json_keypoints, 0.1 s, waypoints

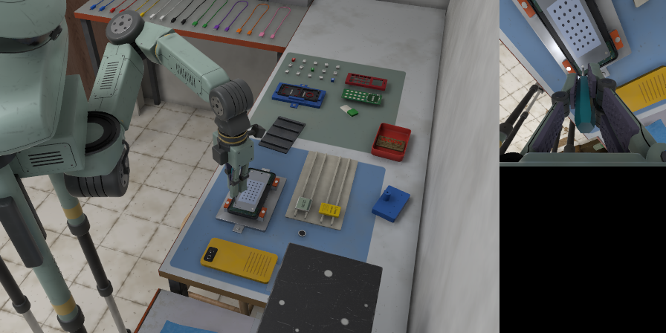R 516 17 105, 0 0 -100, 47 -88 0, 12. Base. Camera 399 -782 926, 14 71 -69, 98 -19 -1
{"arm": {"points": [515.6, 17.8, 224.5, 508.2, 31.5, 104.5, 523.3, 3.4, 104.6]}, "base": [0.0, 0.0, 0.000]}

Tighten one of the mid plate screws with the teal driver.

{"arm": {"points": [515.6, 18.2, 220.9, 509.6, 25.8, 100.9, 522.2, 10.2, 100.9]}, "base": [-0.3, 0.1, 0.000]}
